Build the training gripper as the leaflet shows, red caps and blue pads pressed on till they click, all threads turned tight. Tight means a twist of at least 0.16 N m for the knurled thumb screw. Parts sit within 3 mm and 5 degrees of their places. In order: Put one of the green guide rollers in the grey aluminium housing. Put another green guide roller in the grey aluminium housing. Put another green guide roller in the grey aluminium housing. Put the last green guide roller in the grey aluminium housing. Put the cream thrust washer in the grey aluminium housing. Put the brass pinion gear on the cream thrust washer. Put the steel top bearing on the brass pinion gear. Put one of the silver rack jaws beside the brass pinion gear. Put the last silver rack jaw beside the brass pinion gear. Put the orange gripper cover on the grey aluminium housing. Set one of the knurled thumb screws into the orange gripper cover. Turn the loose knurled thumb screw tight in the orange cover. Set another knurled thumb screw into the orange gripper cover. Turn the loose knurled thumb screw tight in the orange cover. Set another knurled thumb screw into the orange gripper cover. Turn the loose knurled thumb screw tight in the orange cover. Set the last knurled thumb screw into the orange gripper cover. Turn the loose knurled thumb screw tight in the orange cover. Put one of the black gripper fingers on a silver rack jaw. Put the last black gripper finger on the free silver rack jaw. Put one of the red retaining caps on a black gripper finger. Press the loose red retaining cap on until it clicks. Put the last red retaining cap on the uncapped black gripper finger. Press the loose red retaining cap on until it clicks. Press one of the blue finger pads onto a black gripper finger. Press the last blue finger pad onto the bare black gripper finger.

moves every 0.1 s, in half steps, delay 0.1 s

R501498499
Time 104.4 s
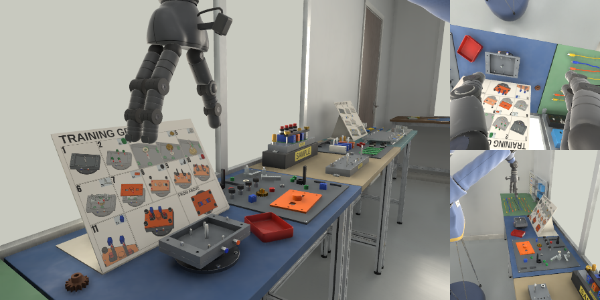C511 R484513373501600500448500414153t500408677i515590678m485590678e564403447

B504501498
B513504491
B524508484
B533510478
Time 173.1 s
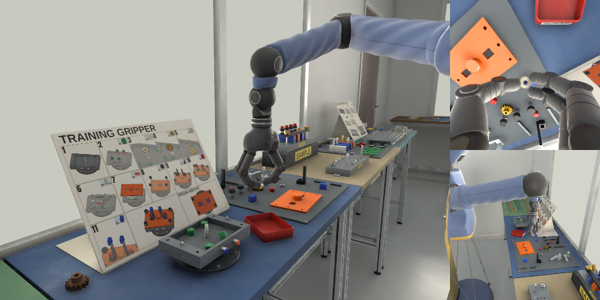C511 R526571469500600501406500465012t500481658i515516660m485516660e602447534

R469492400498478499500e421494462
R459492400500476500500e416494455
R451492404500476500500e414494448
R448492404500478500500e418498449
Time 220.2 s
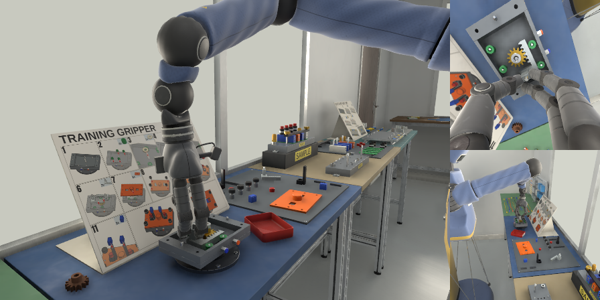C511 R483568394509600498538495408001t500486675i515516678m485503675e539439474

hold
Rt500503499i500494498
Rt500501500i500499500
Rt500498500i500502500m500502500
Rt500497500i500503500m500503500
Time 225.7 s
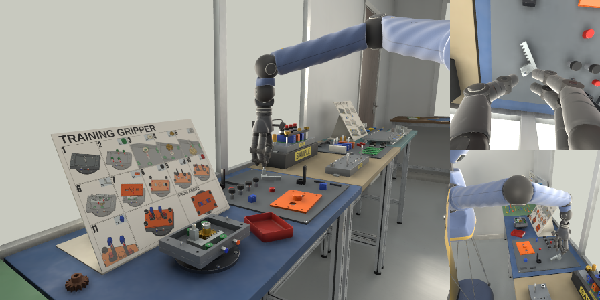C511 R539568547500600500448500415024t500476676i515522678m485522678e641447544

R496528499
R498532499
R500524497
R500514497
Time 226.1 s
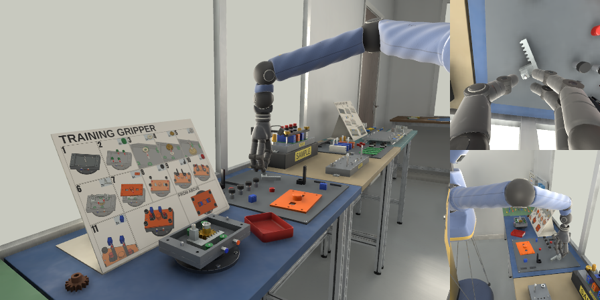C511 R538575547501600500448500415024t500476676i515522678m485522678e639450545

R501506496
hold
hold
R501496498t500503500i500496500m500497500
Rt500504500i500495500m500496500
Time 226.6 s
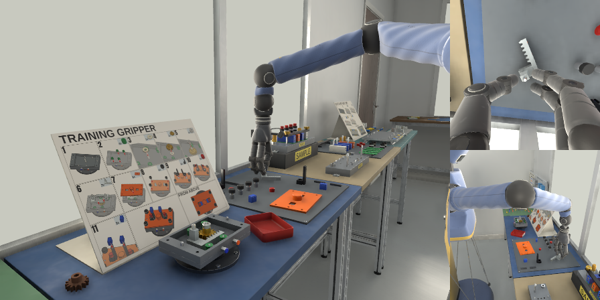C511 R538576547500600500448500415024t500476676i515522678m485522678e640451545

hold
Rt500504500i500495500m500496500
Rt500504500i500495500m500496500
Rt500504500i500495500m500496500
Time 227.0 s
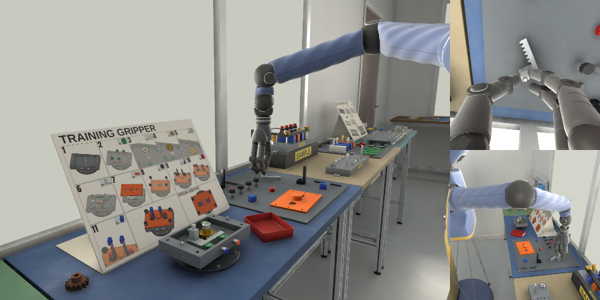C511 R538576547500600500448500415014t500481676i515517678m485518678e640451545

Rt500504500i500495500m500496500
Rt500499500i500500499m500496500
Ri500501499m500496500
Rm500496500
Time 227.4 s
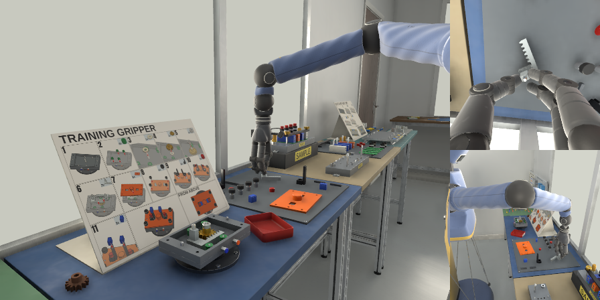C511 R538576547500600500448500415010t500482677i515515678m485513678e640451545

Rm500496500
Rm500496500
Rt500501500m500499500
Rt500506498i500496499m500498499
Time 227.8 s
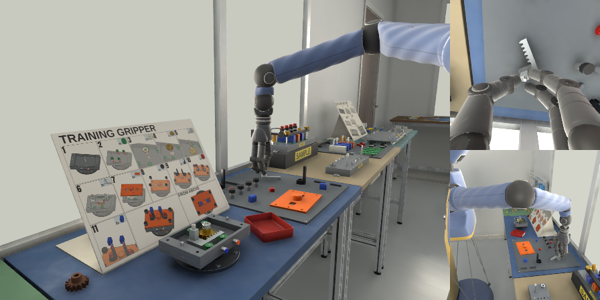C511 R538576547500600500448500415009t500481676i515516678m485509678e640451545

Rt500510497i500493498m500495498
Rt500510496i500492497m500494497
Ri500491497
Ri500490497m500497499
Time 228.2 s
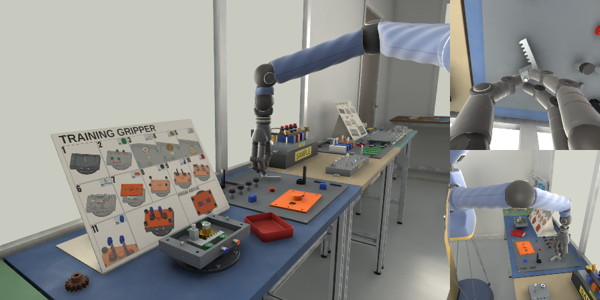C511 R538576547500600500448500415002t500485675i515516678m485504676e640451545

hold
Rm500499500
hold
R500496497
R500488497
R500478497
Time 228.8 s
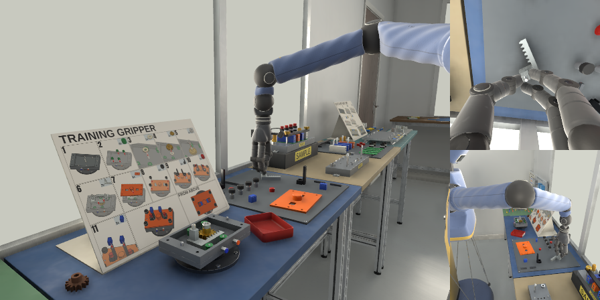C511 R538576547500600500448500415001t500486675i515516678m485502675e640451545

R501464496500498500500e502484497
R500456490500494500500e499478494
R498460473500482500500
R497476455498466499500t500506498i500489495
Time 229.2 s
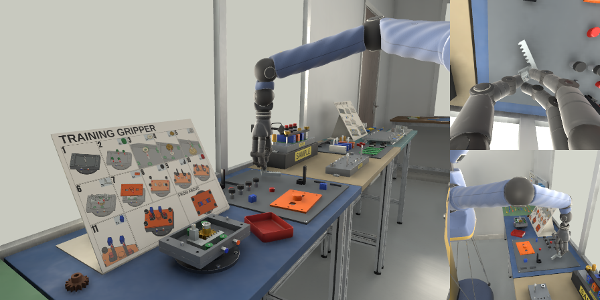C511 R538569546500600500451500413001t500486675i515516678m485502675e641446544

R496486434498448499500
R494488420498436499500e479482491
R495490412500432497500e473476489
R495490412500430497500e470478490
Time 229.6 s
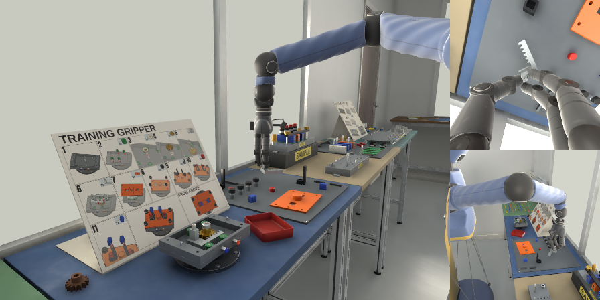C511 R537566531501600499489500401001t500486675i515515678m485502675e637442542

R493490411498428499500e470480490
R493490411498430499500e467480487
R496490411500430497500e463480486
R496490411500430497500e461480485
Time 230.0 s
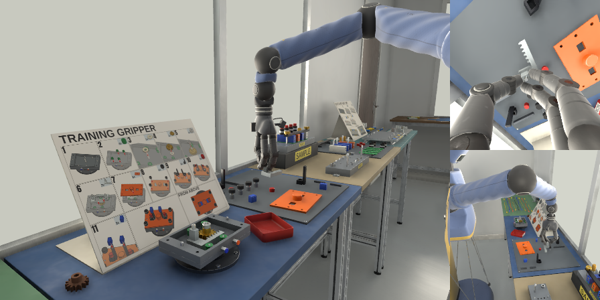C511 R536565513502600500541499409001t500486675i515515678m485502675e629436539

R494490412498430499500e458482483
R494490412498430499500e459478481
R493488411498430499500
R490490411501430498500
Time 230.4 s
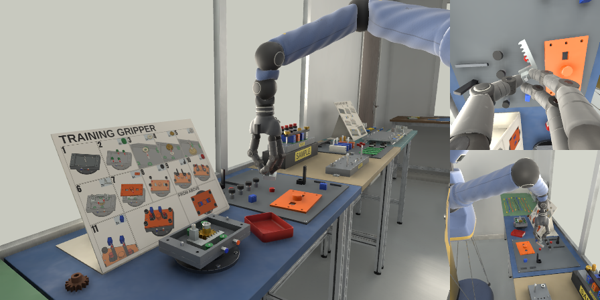C511 R534563494503600502582499442001t500486675i515515678m485502675e619430534

R487492412501430498500
R485490415500432497500e446478471
R482490415498432499500e444476467
R478490417500430500500
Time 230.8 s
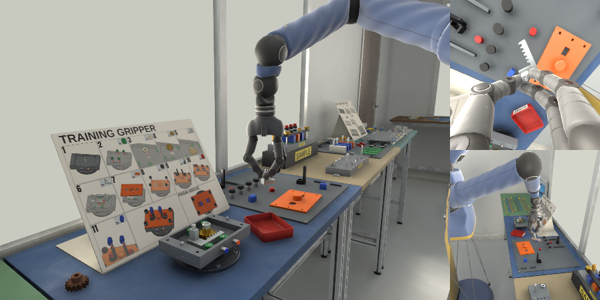C511 R531562476503600504600497491001t500486675i515515678m485502675e606425527

R474490416500428500500
R471490420500432500500
R467490422502432501500e440482456
R464490419502430501500e440480451
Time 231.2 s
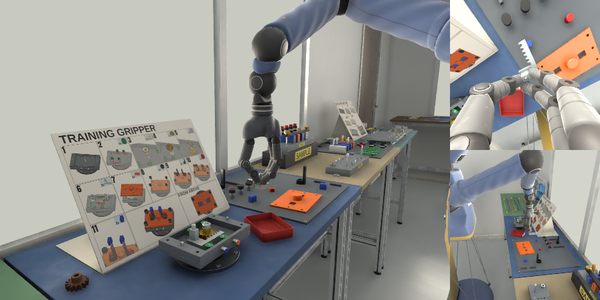C511 R525560459501600505590497543001t500486675i515515678m485502675e592420517

R463490421502430501500e443484453
R462490422502430501500e447488457
R460490424500430500500e450488456
R460490421499430502500e453490453
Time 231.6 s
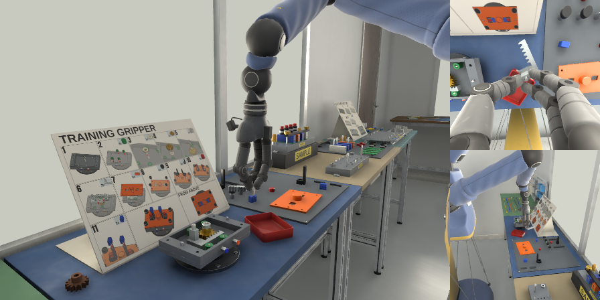C511 R517559442497600506556496583001t500485675i515515678m485502675e579416505

R462490422500430503500e454490455
R462492422500430503500e457492454
R462492422500430503500e459494455
R462490425499432502500i500488496e463494456
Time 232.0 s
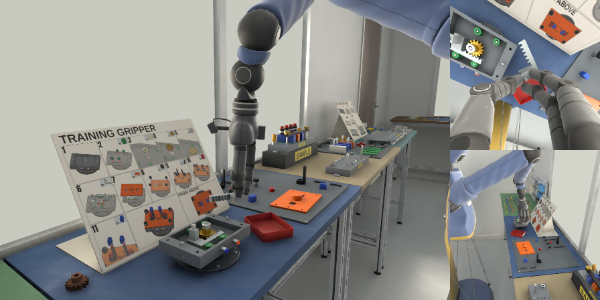C511 R508558426494600504506496600001t500485675i515515678m485502675e568413494

R466490433499440502500
R473496444499450502500
R482506461500464503500
R488518476499480502500
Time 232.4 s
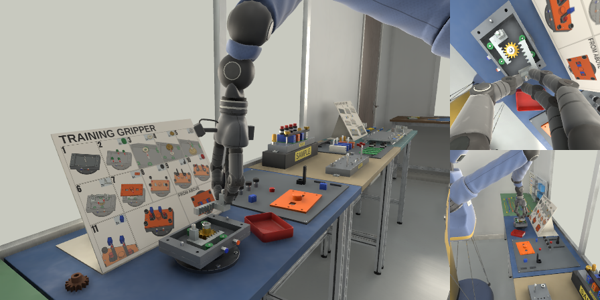C511 R501557413492600501465496593001t500485675i515515678m485502675e562412485

R494520488499492502500
R499518494
R501508498
R501502498
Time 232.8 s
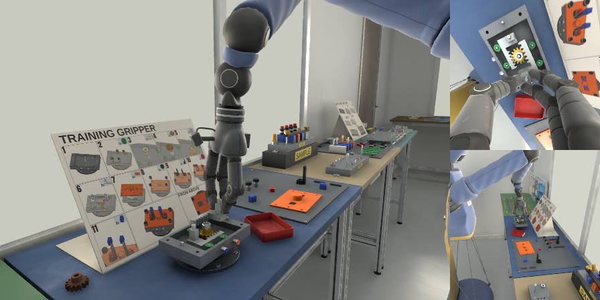C511 R500561411492600500459496591001t500485675i515515678m485502675e559415485

hold
hold
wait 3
Rt500506499i500487495m500499500
hold
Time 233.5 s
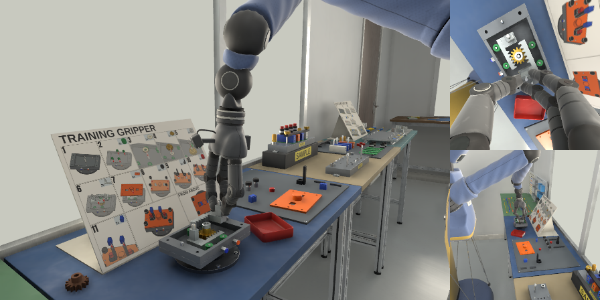C511 R500561411491600500459496591001t500485676i515515678m485502675e559415485

hold
Rt500508498m500499500
hold
R500500497
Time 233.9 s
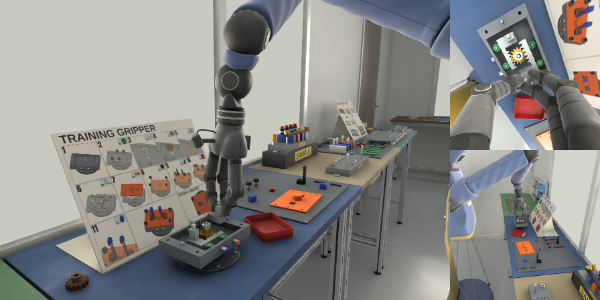C511 R500561411491600500459496591001t500485677i515515678m485501675e559415485

R498506499501500498500
R497510500501502496500
R498510499
R500510497
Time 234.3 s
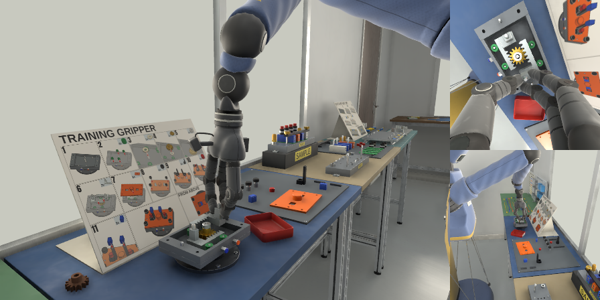C511 R499563411493600500460497592000t500485677i515515678m485501675e558417485

R500510497
R500508497
R500508497
R500508497
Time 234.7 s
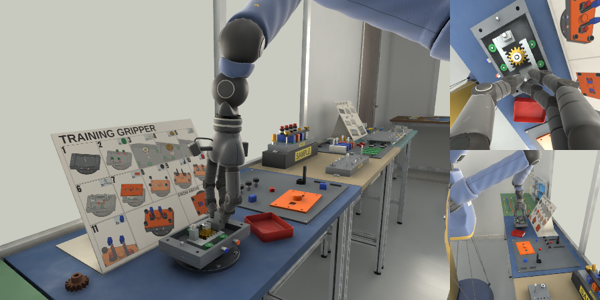C511 R499566411493600500460497592000t500485677i515515678m485501675e557419485

R500508497
R500508497
R500506497
hold
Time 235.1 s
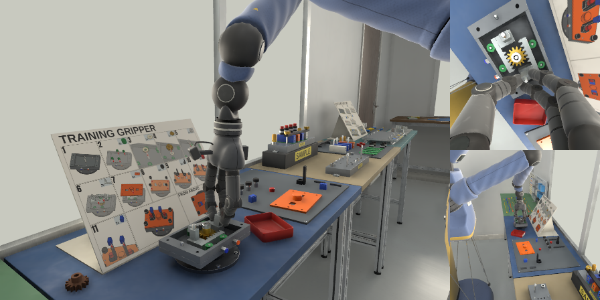C511 R499567411493600500460497592000t500485677i515515678m485501675e556420485

R500502497
hold
hold
R500500497
R501498496
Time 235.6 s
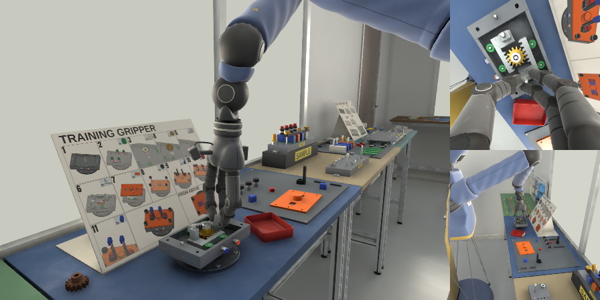C511 R499567411493600500460497592000t500485677i515515678m485501675e556420485

R501496496
R501494496
hold
Rt500509496i500487495m500499499
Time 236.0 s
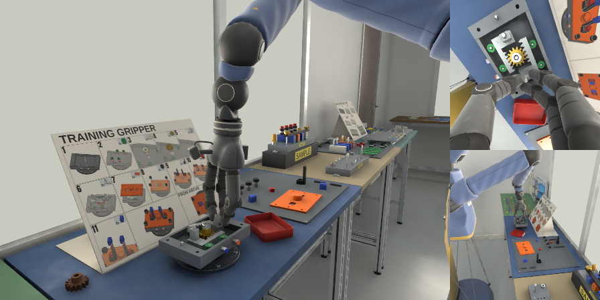C511 R499567411493600500460497592000t500485677i515515678m485501675e556419485

hold
hold
R501490498e502492497
R501482498
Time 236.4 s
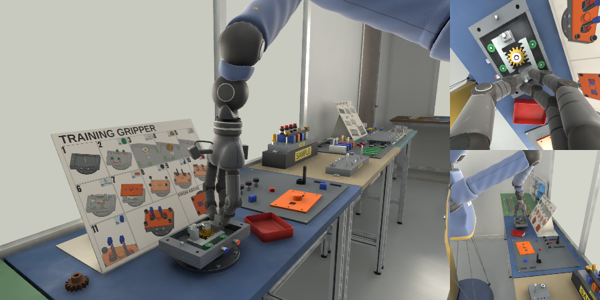C511 R499566411493600500460497592000t500485677i515515678m485500674e556418485

R501480496
R501482496
R500488497
R501494498
